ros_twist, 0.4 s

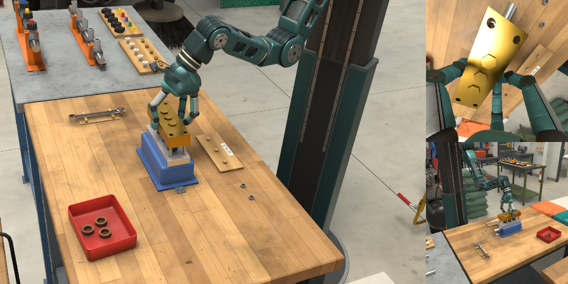R 527 -165 139, -2 -1 -100, -84 54 1, 34, tips 0 -63 152, 6 3 147, -6 3 147. Base. Camera 1417 469 807, -72 -43 -55, -56 82 9

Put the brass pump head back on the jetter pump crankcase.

twist: {linear: {x: 0.000, y: 0.002, z: -0.031}, angular: {x: 0.00, y: 0.00, z: 0.00}}
gripper: {position: 0.030}
thumb: {thumb_x: 0.000, thumb_y: 0.000, thumb_z: 0.000}
index: {index_x: 0.000, index_y: 0.000, index_z: 0.000}
middle: {middle_x: 0.000, middle_y: 0.000, middle_z: 0.000}
cmd_vel: {linear: {x: 0.000, y: 0.000}, angular: {z: 0.000}}
